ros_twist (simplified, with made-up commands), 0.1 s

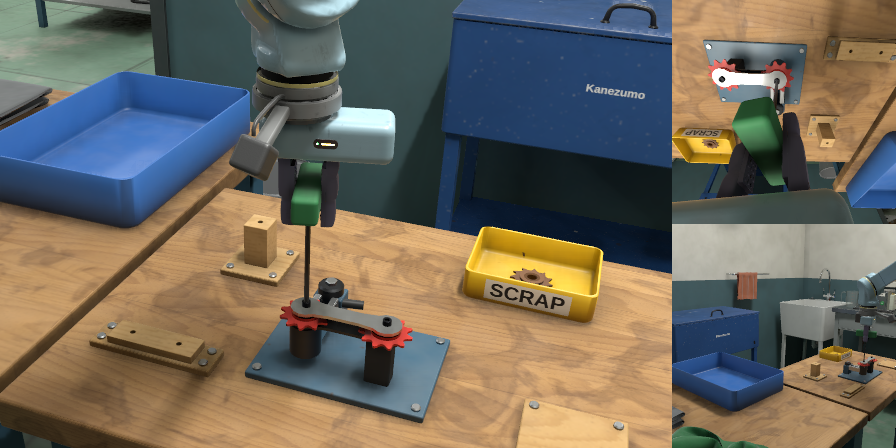R 518 -229 971, 0 0 -100, -26 96 0, 21. Camera -14 -439 1272, 83 27 -48, 33 -94 4

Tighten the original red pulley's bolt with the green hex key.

twist: {linear: {x: 0.019, y: -0.002, z: 0.000}, angular: {x: 0.00, y: 0.00, z: -2.02}}
gripper: {position: 0.000}
